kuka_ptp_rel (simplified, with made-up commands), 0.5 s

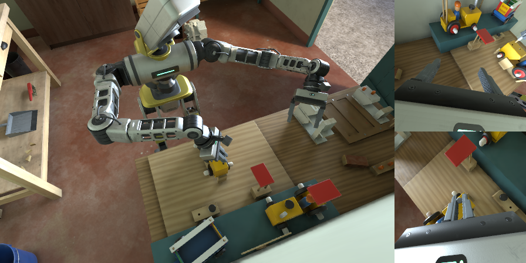R joints 99 11 -90 81 -88 64 12, 510 95 196, 26 44 -86, 87 -50 0, 11. L joints 23 67 8 89 -82 79 -37, 493 436 218, 62 -48 -62, -61 -79 0, 90. Torso joints 374. Base. Camera 809 -86 918, -52 15 -84, 34 94 -5

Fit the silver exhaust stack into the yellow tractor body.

R: PTP_REL {A1 -0.82, A2 -0.06, A3 -0.48, A4 0.37, A5 -0.69, A6 -0.89, A7 -0.07}
R: GRIP(0.1)
